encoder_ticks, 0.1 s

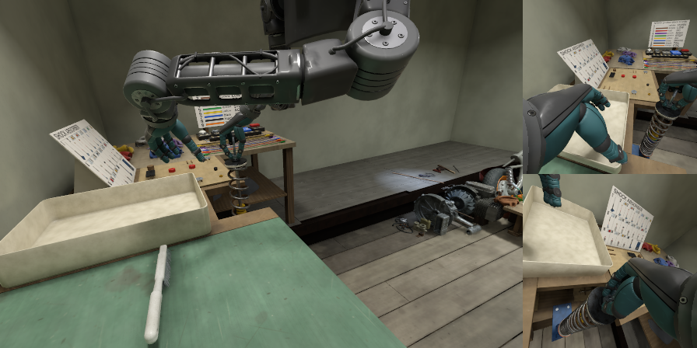R joints -6 4 -53 109 -41 -101 85, 323 -17 970, 0 0 -100, 77 -64 0, 10, tips 14 32 124, 24 55 124, 7 60 125, -10 43 55. L joints 28 32 -35 84 84 -75 -29, 480 129 1032, -43 -25 -87, -51 86 0, 91, tips 15 6 124, 21 -99 125, 4 -100 125, -13 -99 121. Torso joints 572. Base. Camera 517 736 1182, -33 -88 -35, -93 37 -7
1979,2088,1439,3287,1587,896,3010,10,14,32,124,24,55,124,7,60,125,-10,43,55,2363,2415,1650,3006,3006,1191,1717,91,15,6,124,21,-99,125,4,-100,125,-13,-99,121,572,0,0,2048

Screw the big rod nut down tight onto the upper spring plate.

1980,2088,1439,3285,1586,893,3006,0,14,43,121,23,53,123,7,55,123,-10,43,56,2363,2414,1650,3006,3006,1192,1717,91,15,6,124,21,-100,125,4,-100,125,-13,-99,122,572,0,0,2048
